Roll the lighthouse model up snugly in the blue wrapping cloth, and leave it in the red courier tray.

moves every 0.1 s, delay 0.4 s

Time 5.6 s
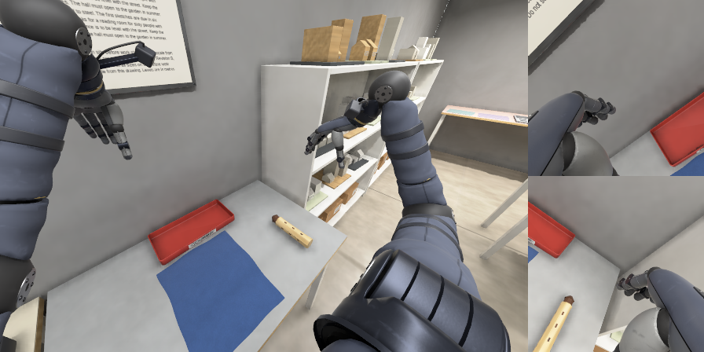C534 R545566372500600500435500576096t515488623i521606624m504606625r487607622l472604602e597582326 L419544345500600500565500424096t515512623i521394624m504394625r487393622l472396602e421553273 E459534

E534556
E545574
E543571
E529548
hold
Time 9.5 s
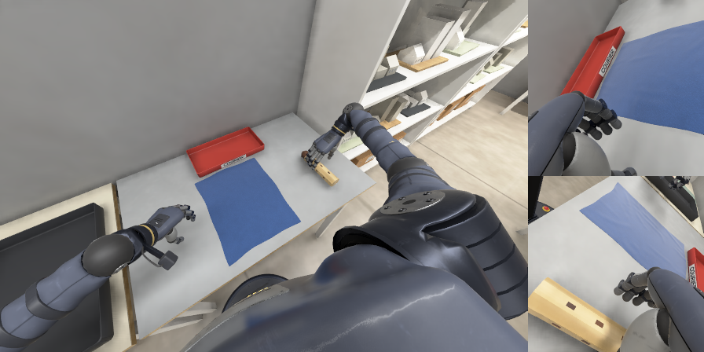C554 R562650378500600500416500446084t515497624i521596626m504596626r488597622l472598606e593595319 L438638300503599510473510404050t515486624i521421625m504420625r488420622l473418609e376595212 E471554

R500520501t500512500i500489500m500488500r500488500l500489502
R500511500t500511500i500489500m500488500r500488500l500488501
Rt500510500i500489500m500488500r500488500l500488500
Rt500509500i500487500m500487500r500488500l500489500
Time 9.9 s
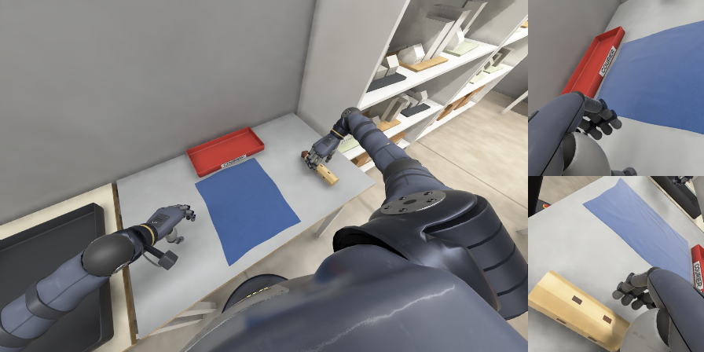C554 R563656378500600500416500446064t515508624i521587626m504587626r488588622l473593608e592596319 L438638300503599510474510404050t515486624i521421625m504420625r488420622l473418609e376595212 E471554

R500500500t500501499i500498499m500499499r500499500
Rt500512498i500497499m500500499r500499499l500496500
Rt501522495i500494498m500499498r500498499
Rt501523495i500491498m500495498r500498499
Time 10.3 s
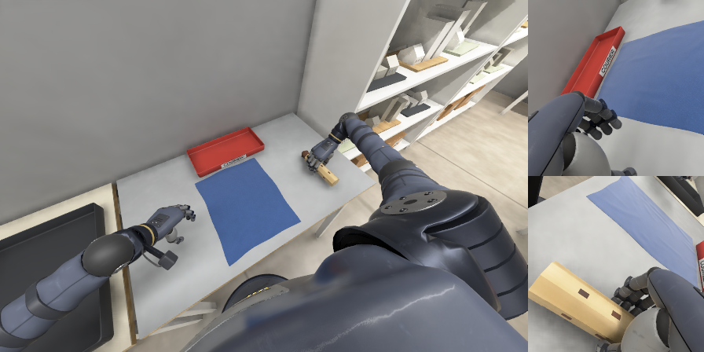C554 R563660378500600500416500446041t515517625i521573626m504573626r487572622l473576609e590598320 L438638300503599510474510404050t515486624i521421625m504420625r488420622l473418609e376595212 E471554

Rt501524495i500487498m500492498l500499500
Rt501523495l500496500
hold
Rt500523494i499487497l500499500
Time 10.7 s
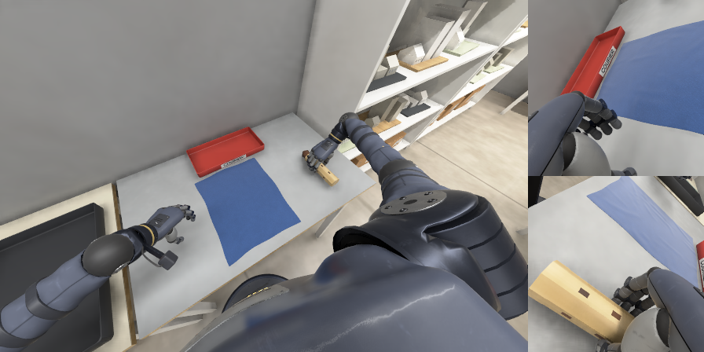C554 R563660378500600500416500446040t516519624i521574625m504574625r487573622l473572609e589598319 L438638299503599510474510404050t515486624i521421625m504420625r488420622l473418609e376595211 E471554

Rl500499500
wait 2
R500486500
R499472499500501500500
R490463495500506500500
R479463489500513500500
R466476482500521500500
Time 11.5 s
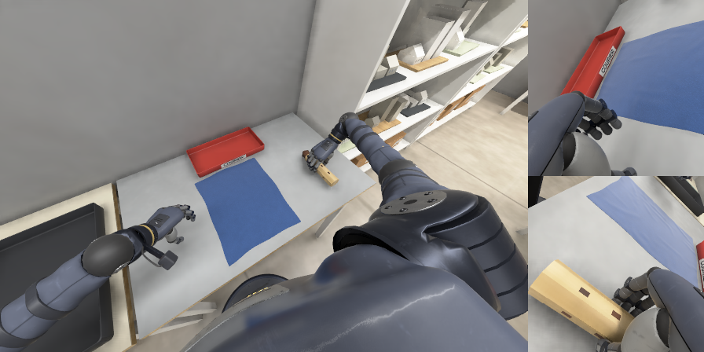C554 R563660378500600500416500446039t516519624i521573626m504573625r487573621l472571610e589598319 L438638300503599510474510404050t515486624i521421625m504420625r488420622l473418609e376595212 E471554

R456491477500527500500
R451499474500530501500t499523494l501498500
R450499474500531501500
R450499474500531501500
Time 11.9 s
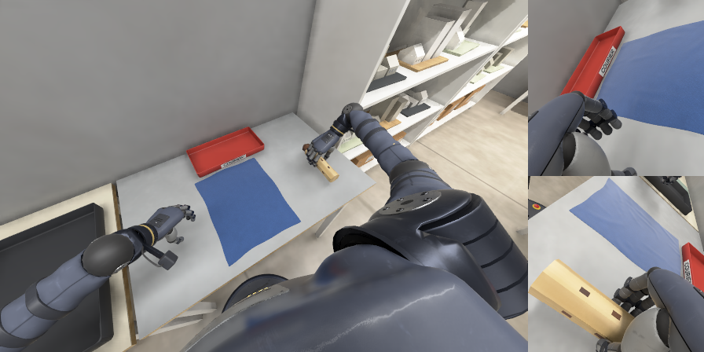C554 R558647376501600500411501454039t516520624i520573626m504573625r487573621l472571610e596596316 L438638299503599510474510404050t515486624i521421625m504420625r488420622l473418609e376595211 E471554

R450499474500531501500
R450499474500530501500
R449499474500530501500
R449499474500531500500e472534488
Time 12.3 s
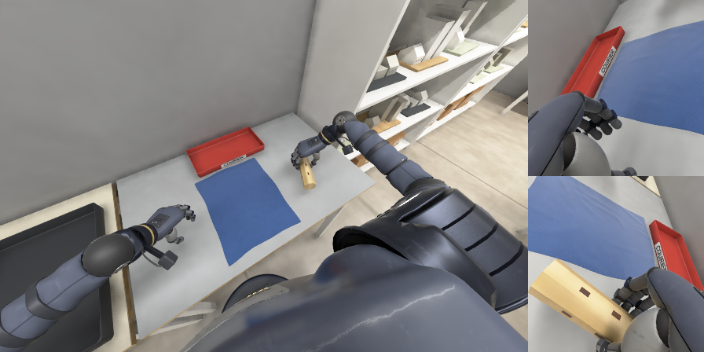C554 R539645366501600500400501494039t516520624i520573626m504573625r487573621l473571610e602600304 L438638299503599510474510404050t515486624i521421625m504420625r488420622l473418609e376595211 E471554

R450499474500531500500e459541487
R450499474501531501500e449542486
R450500475501530501500e442539485
R451505476500525500500t498523494e440533484
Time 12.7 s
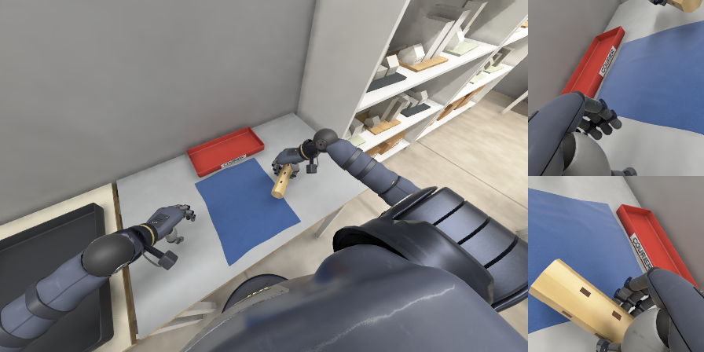C554 R518644355501600499407501537039t516519624i520573625m504573625r487573621l473570610e600608297 L438638300503599510474510404050t515486624i521421625m504420625r488420622l473418609e376595212 E471554

R454512477500518500500
R464516481500509500500
R476516487
R488510494
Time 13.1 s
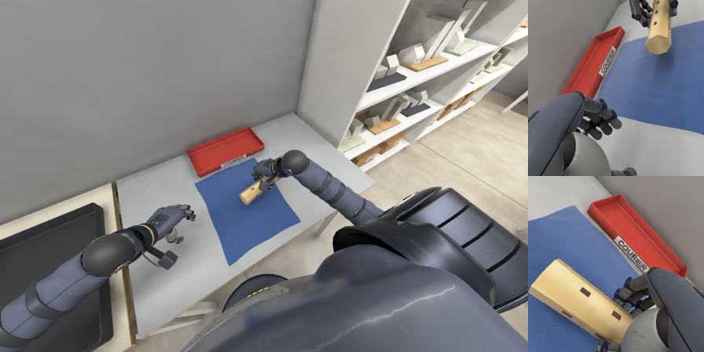C554 R496644344500600500433500574039t516520624i520573625m504573625r487573621l473570610e580625291 L438638300503599510474510404050t515486624i521421625m504420625r488420622l473418609e376595212 E471554

R497504498
hold
hold
R500507498501501499500
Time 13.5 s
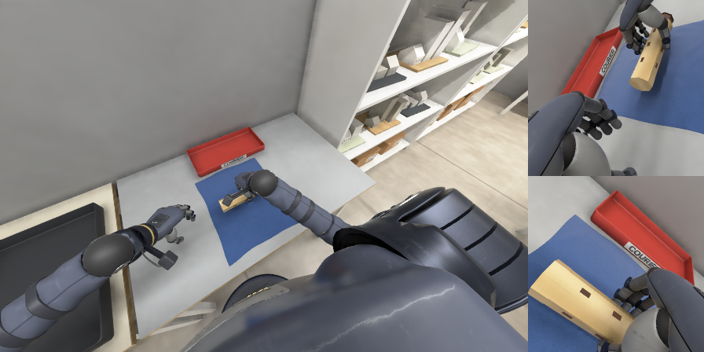C554 R481650336499600500446500584039t515519624i520573625m504573625r487573621l473570610e563632285 L439638300503599510474510404050t515486624i521421625m504420625r488420622l473418609e376595212 E471554

R499514497
R499515497500501500500l499499499
R499511498
R500509499
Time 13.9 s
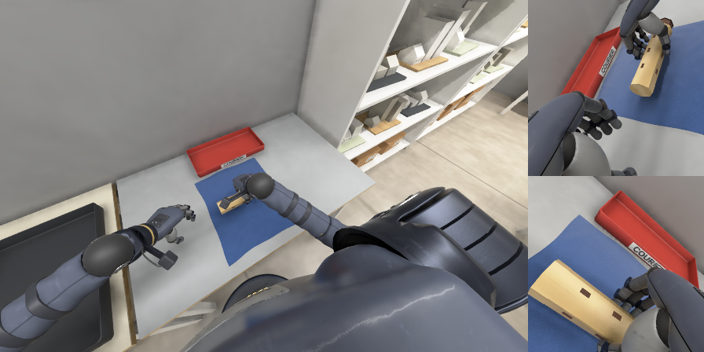C554 R480651335499600500446500584039t515519624i520573625m504573625r487573621l473570610e562632285 L438638300503599510474510404050t515486624i521421625m504420625r488420622l473418609e376595212 E471554

R500508499
R500505500
hold
hold
